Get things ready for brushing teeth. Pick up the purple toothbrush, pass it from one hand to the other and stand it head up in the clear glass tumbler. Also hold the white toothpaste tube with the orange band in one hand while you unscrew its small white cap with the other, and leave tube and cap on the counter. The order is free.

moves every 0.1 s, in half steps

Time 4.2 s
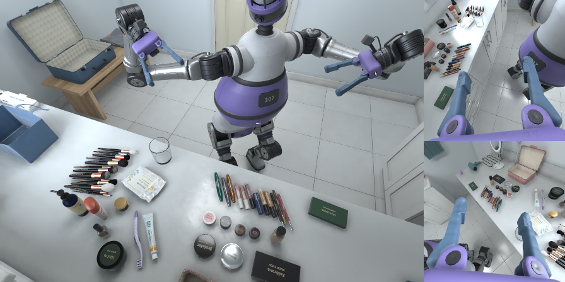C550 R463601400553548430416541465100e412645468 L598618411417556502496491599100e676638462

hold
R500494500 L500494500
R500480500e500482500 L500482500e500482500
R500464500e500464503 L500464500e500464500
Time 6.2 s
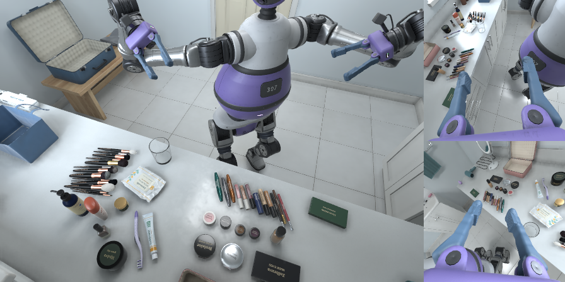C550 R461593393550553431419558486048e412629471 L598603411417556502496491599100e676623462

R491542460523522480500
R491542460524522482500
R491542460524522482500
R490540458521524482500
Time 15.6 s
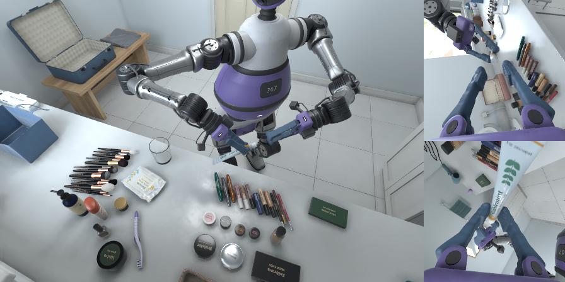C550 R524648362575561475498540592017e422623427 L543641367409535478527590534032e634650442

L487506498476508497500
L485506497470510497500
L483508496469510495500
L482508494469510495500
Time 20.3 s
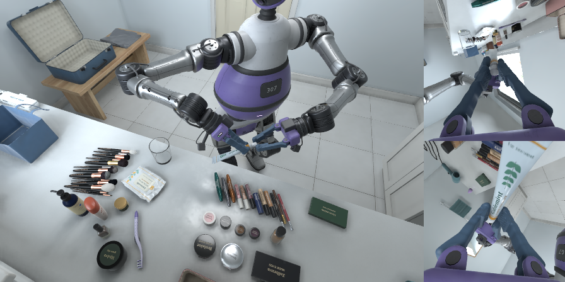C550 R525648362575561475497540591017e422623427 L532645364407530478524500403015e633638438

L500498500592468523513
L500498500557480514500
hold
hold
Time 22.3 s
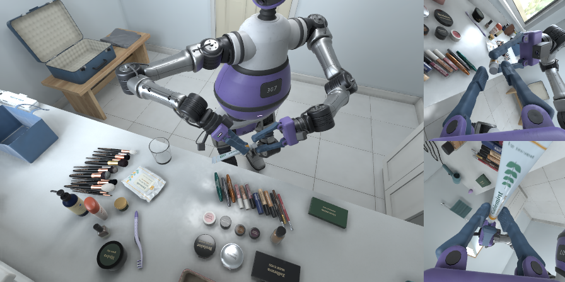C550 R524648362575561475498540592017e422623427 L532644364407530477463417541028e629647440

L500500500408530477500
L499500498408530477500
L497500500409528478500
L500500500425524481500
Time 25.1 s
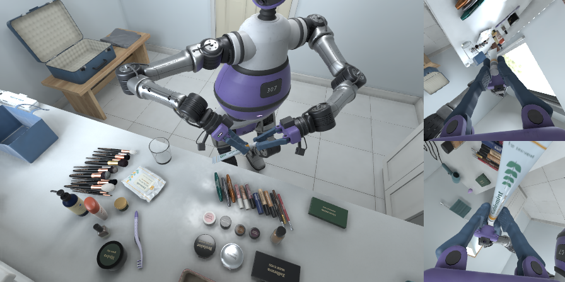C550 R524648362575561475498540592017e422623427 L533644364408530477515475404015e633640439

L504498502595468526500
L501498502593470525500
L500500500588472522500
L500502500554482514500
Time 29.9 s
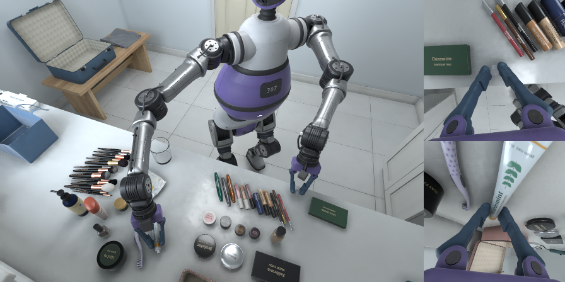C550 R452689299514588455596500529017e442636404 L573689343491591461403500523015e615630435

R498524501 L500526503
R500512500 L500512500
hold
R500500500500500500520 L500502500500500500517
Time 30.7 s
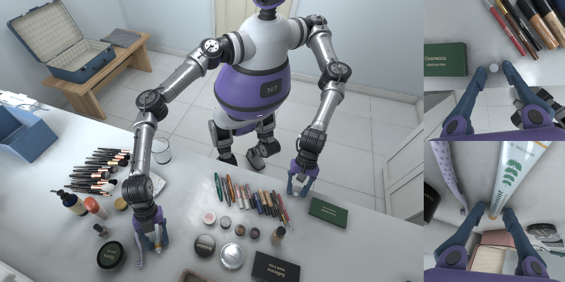C550 R452692299514588454596500529037e442637404 L573691343491591460403500523032e615632435

hold
hold
hold
R498490501 L500488503
R498476504 L501474504
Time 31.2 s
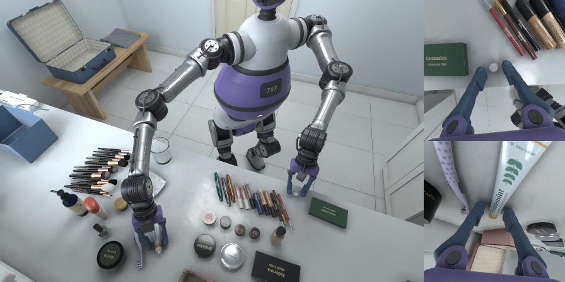C550 R452690299514588455596500529037e442637404 L572689343491591460403500523032e615632435

R498456510 L504454507
R493440514500500500495 L504440510
R480438520502504499500 L502438514
R465448527505512496500 L502444514
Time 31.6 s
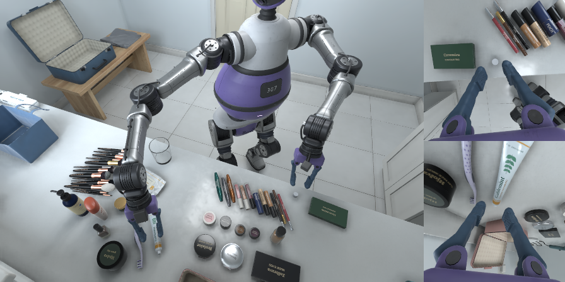C550 R449679302514588455596499527035e437633407 L573679345491591460403500523032e621625435

R449462536506518495500 L503458516
R439474542509520495500 L503470516
R436482542509522495500 L505474515
R442486537509522495500 L503476516
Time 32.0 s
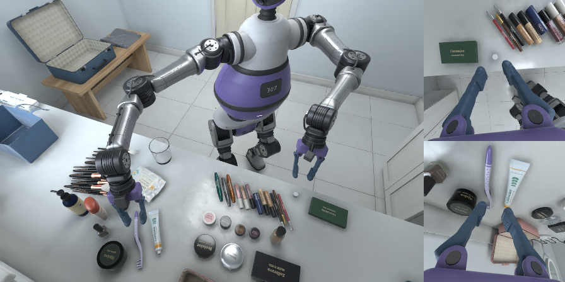C550 R435672312510590458599494510032e430629414 L574670349491591460403500523032e626620435

R457492527506518495500 L504476517
R475494517506516495500 L504478517
R488498508506528489500 L505478515
R496500501506544482500 L503476516
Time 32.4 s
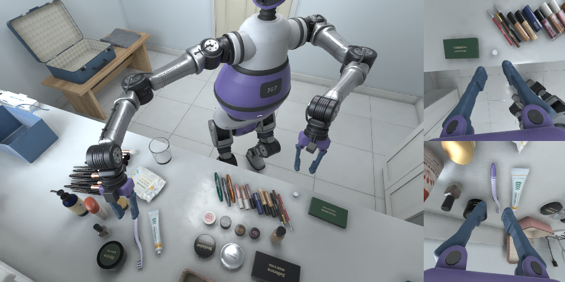C550 R430671315509591460599488494032e428628417 L575665352491591460403500523032e631617436

R500500500506562473500e497490503 L503476516
R500500500508578467500 L503478516
R500500500508584464500 L503480516
R500502500508586464500 L505480515
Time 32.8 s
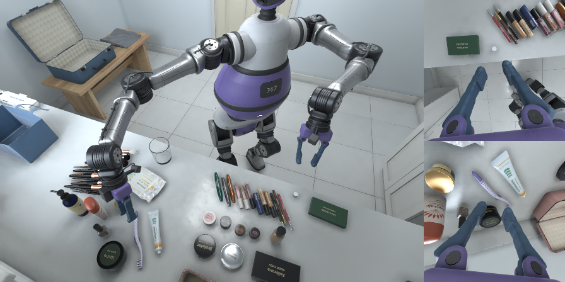C550 R430671315508592461576468443032e428627417 L576660356491591460403500523032e634614437

R500500500507586462500 L502486509
R500498500507586462500 L500492506
R500500500508586464500
R500502500510586462500
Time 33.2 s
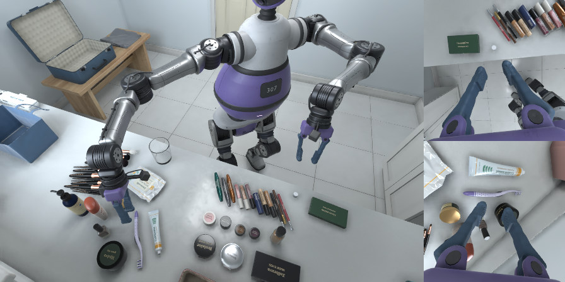C550 R430671315508591460505460409032e428627417 L576658357491591460403500523032e635613438

R500500500507586462500 L502500499
R500500500507586462500
R500500500508584464500
R500500500510584462500
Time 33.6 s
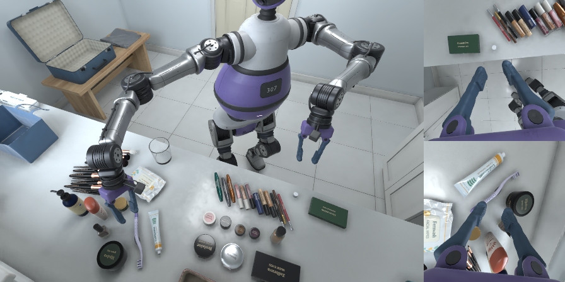C550 R430671315508591460439473426032e428627417 L576658357491591460403500523032e635613438

R500500500508586461500
R500500500508584464500
R500500500506570471500
R502500499504552478500
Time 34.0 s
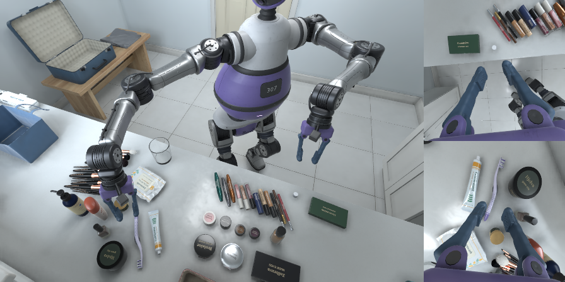C550 R430671315508591460404497472032e428628417 L576658357491591460403500523032e635613438

R500500500502528487500
hold
hold
hold
R500510500
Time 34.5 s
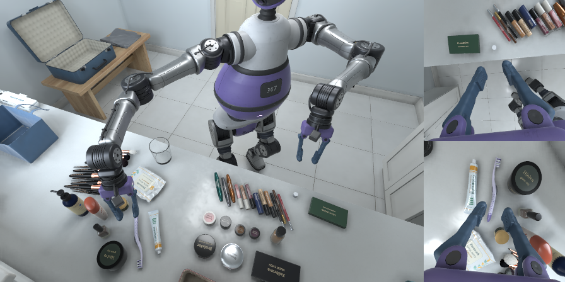C550 R430671315509591460402500479032e428628417 L576658357491591460403500523032e635613438

R500524500
R500544500500502500500
R500558500
R499562498500502500500e502506499
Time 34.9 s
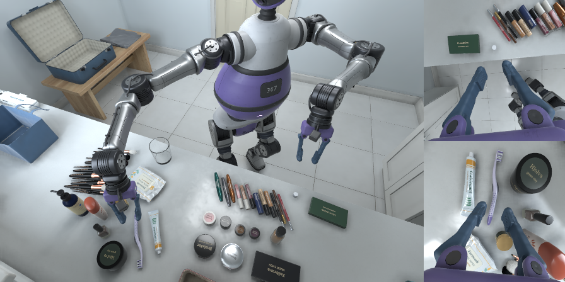C550 R430680315508591460402500480032e428629417 L576658357491591460403500523032e635613438

R499558496
R502544493
R502534493
R502520493
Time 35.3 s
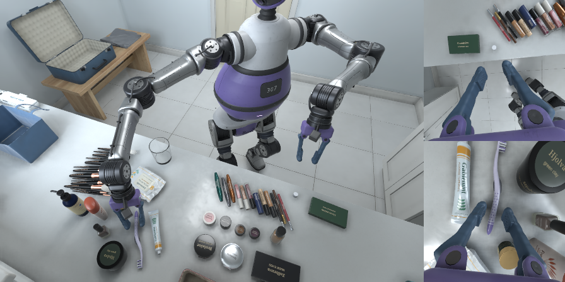C550 R430691314508591460402500481032e430632416 L576658357491591460403500523032e635613438

R502512496
hold
hold
R499502498500500500468
L500500500
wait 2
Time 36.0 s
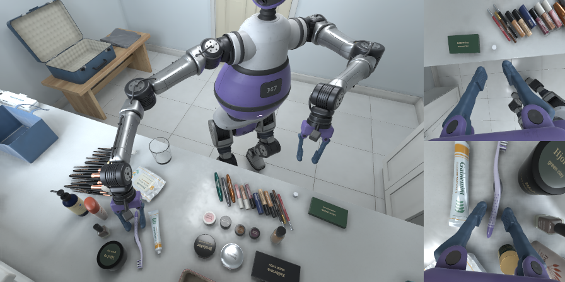C550 R431692314508591460402500481032e430632415 L576658357491591460403500523032e635613438

hold
hold
hold
hold
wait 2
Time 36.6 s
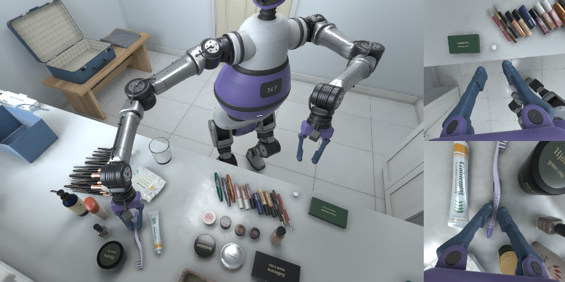C550 R430692313508591460402500481010e430632415 L576658357491591460403500523032e635613438

R500488500 L494500502498500507504
R500472500 L487498503493500514500
R500448500 L478494506490502519500
R501430502 L468492509488502523500
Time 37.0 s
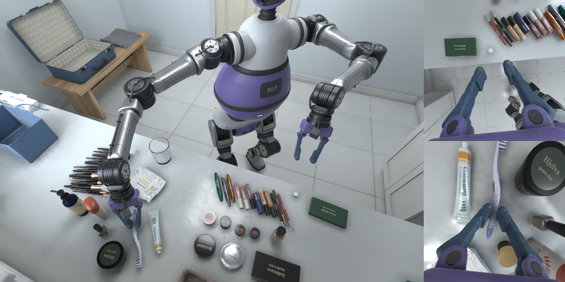C550 R430688313508591460402500481010e430631415 L574658358485589457403494523036e639615439

R509424508499492498500 L464490510488502526500
R523430514498484494500 L461490510488502526500
R543446529495476491500 L460490511490502528500
R559464541494470490500 L460490511490502528500
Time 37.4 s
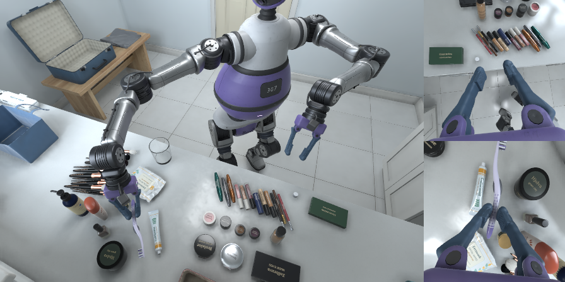C550 R436671317516590459405503470010e427627419 L565655360465579449407476526036e644620440

R570476550492468488500 L460490511488502526500
R580484555491468487500 L460488511488504526500
R581486557491468487500 L462488512490504528500
R581486557491468487500 L462490512490504528500
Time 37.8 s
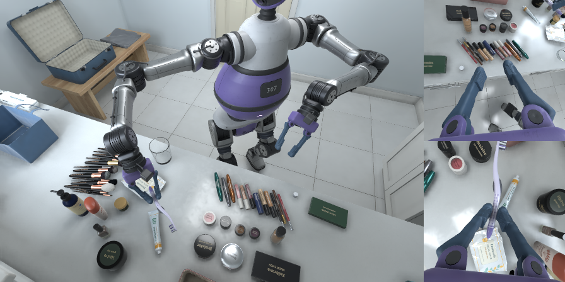C550 R452666329533585459415507448010e420622430 L556653363449565444414459531036e648626442

R582486558488470486500 L460490511491504526500
R581486557487470488500 L460490511491504526500
R581484557487470488500e486490533 L461490513491504526500
R581484557485470486500 L462488512492504528500
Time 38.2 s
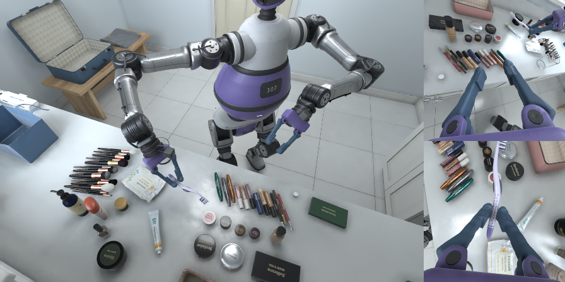C550 R468663340547579460428508431010e417617439 L548651365437552442423447536036e648634443

R581484557483470486500 L462488512491504529500
R581486557484472488500 L461488513490506528500
R581484557484474488500 L461488513491506526500
R580484555483474486500 L462488512492506528500
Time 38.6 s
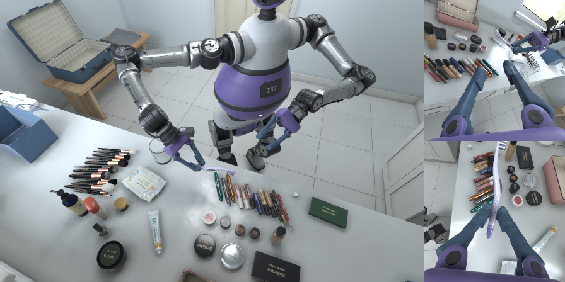C550 R489659354564567463447503415010e415615444 L538647368425531442439433544036e646644444

R574484552480474486500 L464490513492506528500
R565486547480474486500 L468490512493506525500
R547488533482480489500 L477492507494506521500
R531492521488486492500 L485496505495504515500
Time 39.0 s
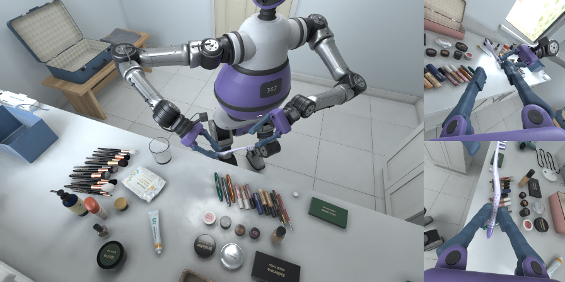C550 R503656364576555466463494407010e414615447 L532645371418513445455426550036e642652446

R515498511493492495500 L494498502497502508500
hold
L500500500
hold
L499500498
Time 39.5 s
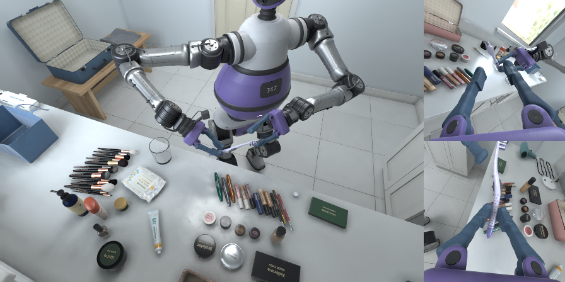C550 R505656365579553467466492406010e414616447 L531645371417509445458425551036e642654446

L490500495
L482502492e485490489
L471502482
L463502476
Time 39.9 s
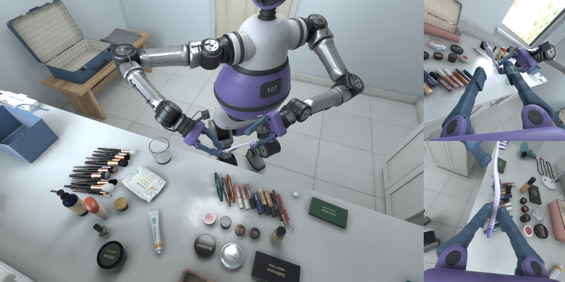C550 R505656365578553467466492406010e414616447 L527645369417509445458425551036e638652444

L463502476
L469502479
L478502484
L486502491
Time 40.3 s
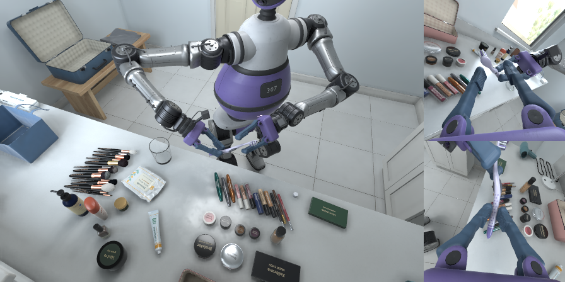C550 R505656365578553467466492406010e414616447 L520646364417509445458425551036e631649441

hold
hold
L500500500500500500464
hold
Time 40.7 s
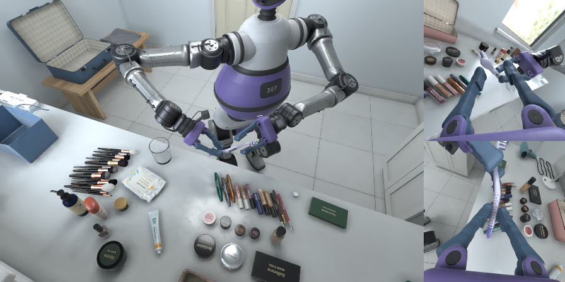C550 R505656365578553467466492406010e414616447 L519646364417509445458425551033e630648440

hold
hold
hold
hold
R500498500500500500535
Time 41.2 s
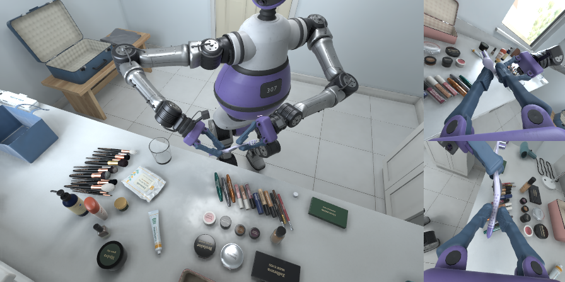C550 R505656365579553467466492406010e414616447 L519646364417509445458425551007e630648440

hold
R500500500
hold
hold
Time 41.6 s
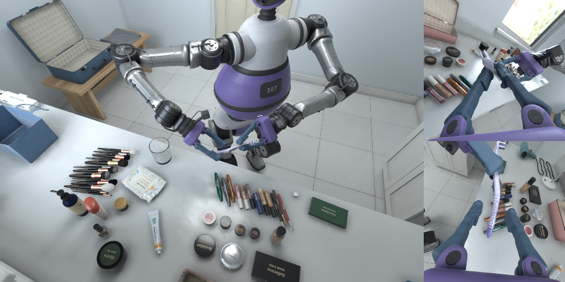C550 R505656365579553467466492406046e414616447 L519646364417509445458425551007e630648440

R500500500
R496496501
R487490506
R471482512
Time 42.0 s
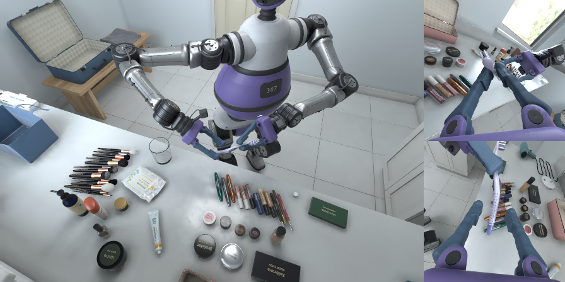C550 R502654366579553467466492406046e414616449 L519646364417509445458425551007e630648440

R453474519
R436478527500500500540 L501496502500500497500
R421488531502502499540e492500573 L503490500502498493500
R411502532502504499540 L510480499504498486500
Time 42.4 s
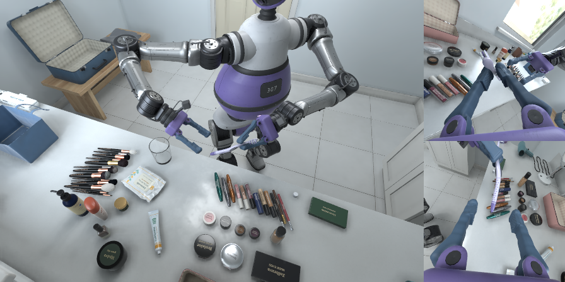C550 R487651372578552466465493407078e412614462 L520644364418513445455426550007e630648440

R405514534503506497536 L513468499504496478500
R404522536503508497500 L518458500506496473500
R402522537503508497500e505512567 L518450500506498473500e512418487
R404522536503508497500e507530563 L521450500506498473500
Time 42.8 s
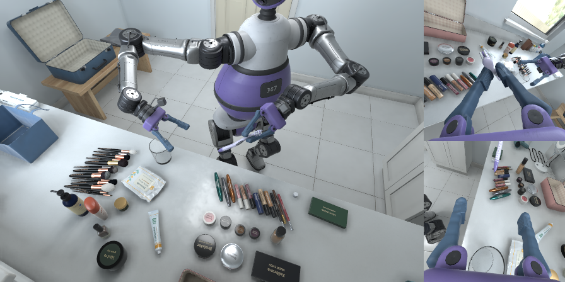C550 R465655380577551463459495409100e413616478 L524634364423531444440435546007e632634438

R404524536503508497500e508530549 L523450499506498473500
R403524534504506499500e508518543 L523448499507498475500
R401524536503506500500e509514537 L521448500507498475500
R405522534502508499500e509534532 L520452499506500473500
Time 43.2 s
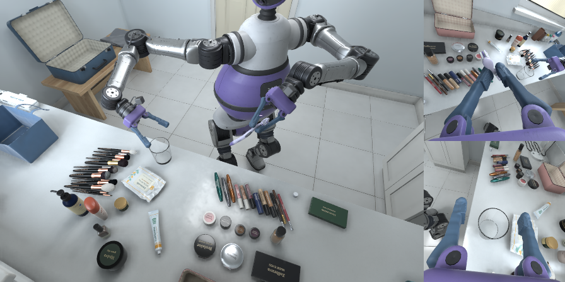C550 R444660389576551459454497411100e415621489 L529623364432548445428445542007e632618437

R413520531503508497500e507530523 L520454499506500473500
R430518526503506497500e504516510 L516464500507500478500
R453512517502504499500 L510476499506500482500
R475506508503504500500 L507486499502500487500
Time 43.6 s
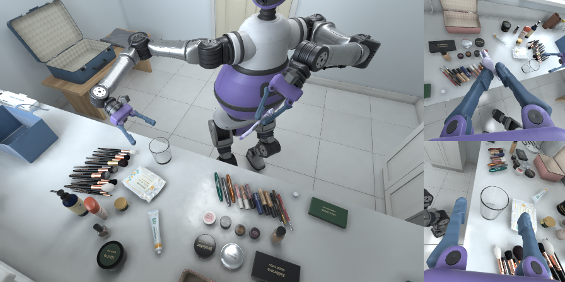C550 R431663393575549456450499413100e416626492 L532616364440560448420455540007e627607437

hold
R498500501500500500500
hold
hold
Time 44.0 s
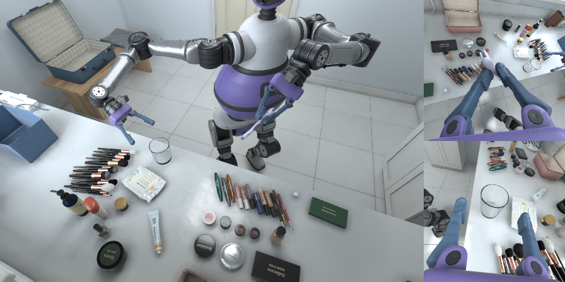C550 R429664394575549456449500414100e416626492 L532616364441562448419457540007e627606437

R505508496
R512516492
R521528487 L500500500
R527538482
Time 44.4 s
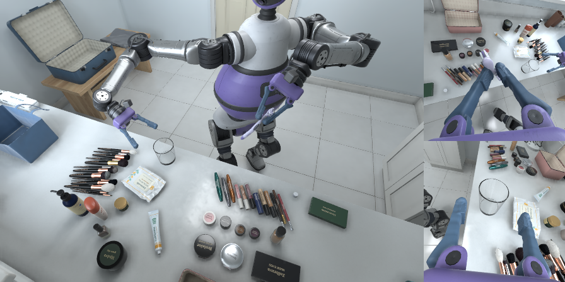C550 R432667392575550456450500414100e416627491 L532616364441561448419457540007e627606437

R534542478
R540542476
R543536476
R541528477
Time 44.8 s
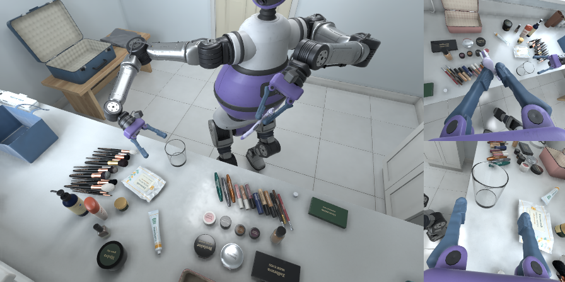C550 R442677387575549456450500414100e415629487 L532616364441561448419457540007e627606437

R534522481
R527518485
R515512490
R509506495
